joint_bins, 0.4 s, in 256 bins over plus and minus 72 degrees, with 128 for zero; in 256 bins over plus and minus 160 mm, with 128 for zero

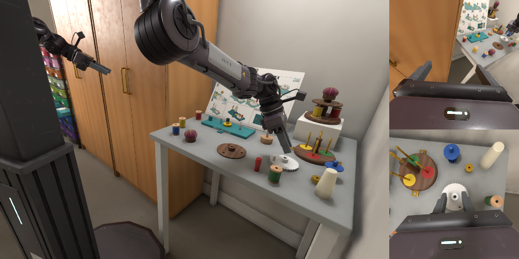R joints -19 15 25 82 21 -62 -120, 263 -598 67, -7 -51 -86, -99 13 0, 36. L joints -31 71 -17 115 -10 14 -139, 372 194 226, 49 -72 -49, -80 -59 8, 110. Torso joints 945. Base. Camera -342 -481 347, 87 29 -40, 33 -94 5

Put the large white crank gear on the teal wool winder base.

133 128 126 115 128 135 130 83 128 128 128 128 128 128 128 255 128 128 128 128
